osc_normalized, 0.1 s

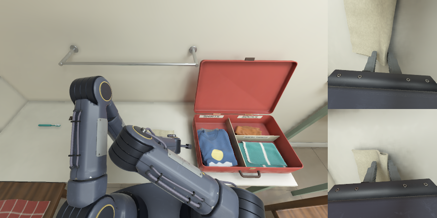R 423 -42 31, 45 0 -89, -89 0 -45, 26. L 413 160 31, 45 0 -89, -89 0 -45, 26. Base. Head 0 50. Camera 50 1 821, 64 0 -77, 0 -100 0

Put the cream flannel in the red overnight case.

[-0.022, 0.000, 0.025, 0.000, 0.049, 0.000, 0.52, -0.023, 0.002, 0.024, -0.001, 0.048, 0.000, 0.52, 0.000, 0.000, 0.000, 0.000, 0.000]
